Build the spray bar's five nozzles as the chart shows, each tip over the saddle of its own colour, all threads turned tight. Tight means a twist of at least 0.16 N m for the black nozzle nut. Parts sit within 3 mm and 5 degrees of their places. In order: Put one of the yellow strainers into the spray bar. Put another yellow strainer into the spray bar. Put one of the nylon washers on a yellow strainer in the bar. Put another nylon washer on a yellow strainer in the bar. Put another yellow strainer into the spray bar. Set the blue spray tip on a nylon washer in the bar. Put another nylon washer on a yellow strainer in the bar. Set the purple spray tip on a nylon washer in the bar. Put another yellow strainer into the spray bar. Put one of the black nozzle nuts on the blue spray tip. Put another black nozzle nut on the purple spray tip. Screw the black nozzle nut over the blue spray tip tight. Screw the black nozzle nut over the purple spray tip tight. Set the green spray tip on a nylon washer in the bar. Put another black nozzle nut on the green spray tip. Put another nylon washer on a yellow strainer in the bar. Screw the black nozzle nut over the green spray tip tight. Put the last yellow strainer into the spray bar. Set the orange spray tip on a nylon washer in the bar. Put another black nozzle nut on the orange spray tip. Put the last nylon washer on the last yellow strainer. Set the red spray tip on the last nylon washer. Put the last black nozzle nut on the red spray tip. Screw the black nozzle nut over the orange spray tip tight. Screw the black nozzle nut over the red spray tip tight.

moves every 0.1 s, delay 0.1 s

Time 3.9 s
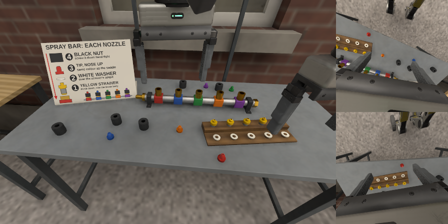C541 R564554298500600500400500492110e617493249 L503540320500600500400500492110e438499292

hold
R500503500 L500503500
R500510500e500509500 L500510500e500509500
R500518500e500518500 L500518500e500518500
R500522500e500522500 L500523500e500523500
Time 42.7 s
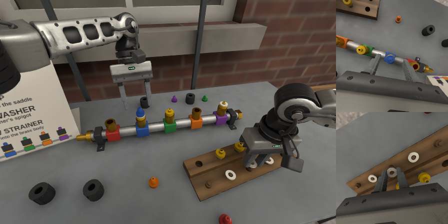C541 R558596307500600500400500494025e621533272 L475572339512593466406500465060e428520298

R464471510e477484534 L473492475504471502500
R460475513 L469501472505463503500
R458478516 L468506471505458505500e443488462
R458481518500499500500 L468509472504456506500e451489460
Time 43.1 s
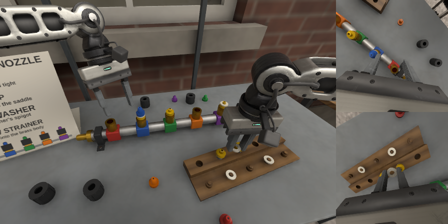C541 R544586312500600500400500494025e613528283 L465570329521596480430500429060e408515289

R459483521 L469511473503455506500e460492461
R460484524 L469512473502455506500e467495463
R461485527 L469513473500455507500
R462487529500499500500 L469514473499455508500
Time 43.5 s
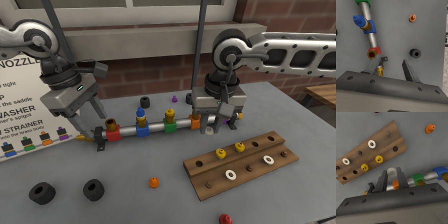C541 R526579321500600500400500493025e597523297 L451575318519598499489501401060e390512272

R463489531 L468515472498455508500
R465490534 L467515471497455507500
R467491536 L467516470496457506500
R472494534 L467517470496460506500
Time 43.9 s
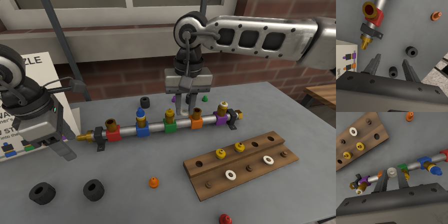C541 R511574335501600499400501492025e579521305 L437582305507600504553500415060e380514258

R479497528 L468518470495464505500e483524469
R487499520 L471517473496474503500e485527468
R493501512 L476516478498488501500e490524471
R498502506 L484512484499497501500
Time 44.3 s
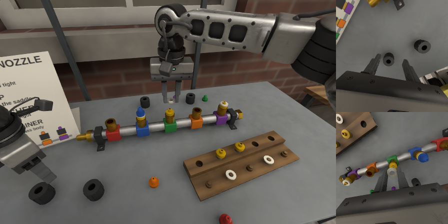C541 R502572345501600499400500492025e564521309 L424589293500600500585500447060e374523244

R500502502 L490508490
L495505495
L498503498500500500500
hold
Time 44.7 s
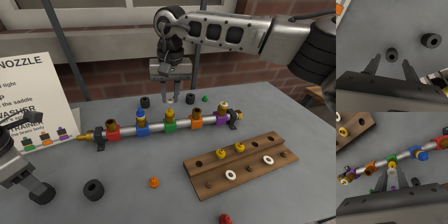C541 R502573346500600500400500492025e563521309 L420592289500600500585500448060e371528237

hold
hold
R500507500 L499506499
R500514500 L499512497
R500517500 L499515497
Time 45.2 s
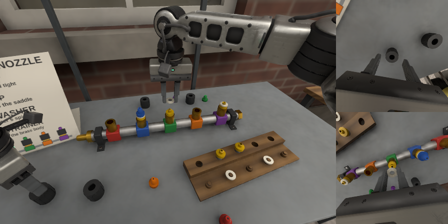C541 R502574346500600500400500492025e563522309 L420593289500600500585500448060e371529237

R500515500 L499515498
R500512500 L499515499
R500509500 L500515500
R500507500 L500515500
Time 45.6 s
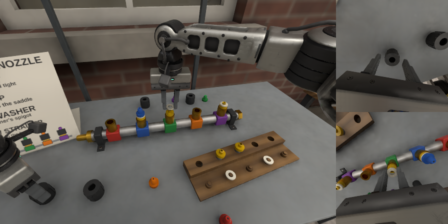C541 R502581346500600500400500492025e564525309 L420601288500600500585500448060e371531237

R500506500 L500515500e499505502
R500506500 L500511500e499507501
R500505500 L500507500
R500503500
